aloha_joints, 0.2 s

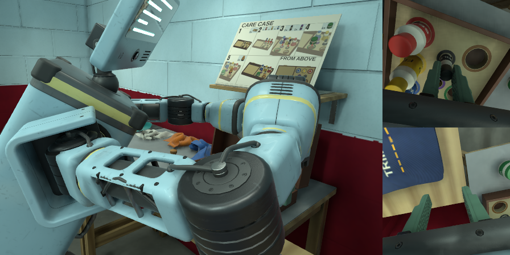R joints 135 66 -83 113 -77 105 -153, 445 -336 204, 1 1 -100, -39 92 0, 51. L joints 122 -11 -89 43 -90 91 -8, 601 -73 84, 1 0 -100, -88 -47 -1, 18. Torso joints 349. Base. Camera 104 -770 477, 33 91 -25, 94 -33 3
[2.131, -0.194, -1.559, 0.750, -1.571, 1.583, -0.136, 0.17, 2.353, 1.147, -1.446, 1.979, -1.338, 1.835, -2.666, 0.46, 0.349, 0.000, 0.000, 0.000]

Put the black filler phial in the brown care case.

[2.116, -0.193, -1.566, 0.752, -1.578, 1.570, -0.134, 0.12, 2.353, 1.147, -1.446, 1.980, -1.338, 1.835, -2.666, 0.46, 0.349, 0.000, 0.000, 0.000]
